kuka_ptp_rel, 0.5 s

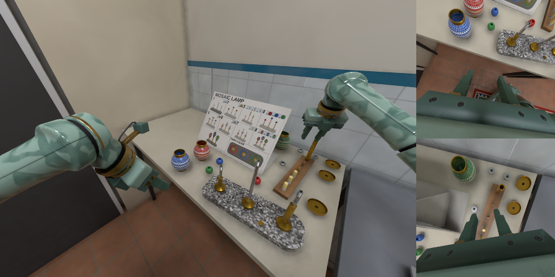R joints 93 56 -53 74 108 -126 -101, 625 -482 175, 26 -13 -96, -42 -91 1, 37. L joints 90 40 -61 125 108 -105 -114, 494 88 161, 34 -36 -87, -73 -69 1, 54. Torso joints 207. Base. Head -8 32. Camera 215 -13 462, 84 -12 -53, -14 -99 0

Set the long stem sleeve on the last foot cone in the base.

R: PTP_REL {A1 2.63, A2 -5.00, A3 4.09, A4 -20.44, A5 -12.61, A6 9.26, A7 -21.40}
L: PTP_REL {A1 0.03, A2 0.01, A3 -0.01, A4 0.06, A5 0.01, A6 -0.01, A7 0.06}
